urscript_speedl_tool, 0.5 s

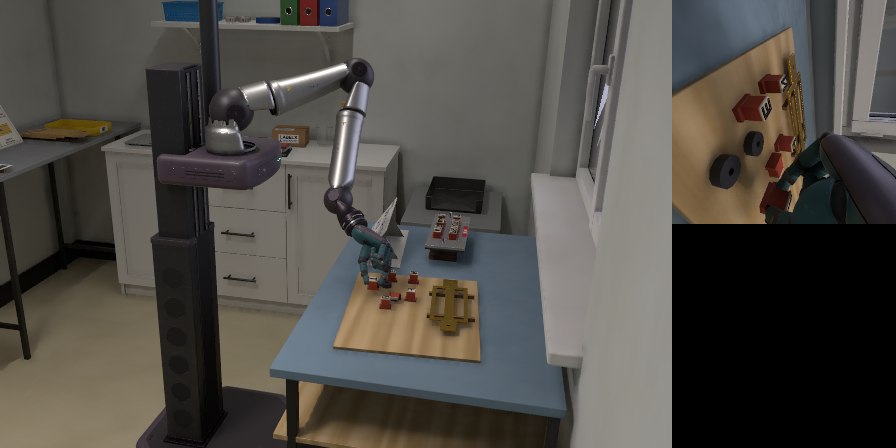R 101 702 1547, -12 71 -70, 99 0 -16, 8, tips 15 30 124, 16 61 126, 6 44 66, -10 42 58, -22 41 53. Base. Camera 750, 0 34 94, 100 -1 0

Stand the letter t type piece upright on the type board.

speedl(in_tool([0.022, -0.005, 0.023, 0.00, -0.11, 0.00]), a=5)
rq_move(255)
set_thumb([0.000, 0.003, -0.001])
set_index([0.000, -0.001, -0.001])
set_middle([0.001, -0.002, 0.008])
set_ring([0.000, -0.003, 0.008])
set_little([0.001, -0.002, 0.005])
set_base([0.000, 0.000, 0.000])
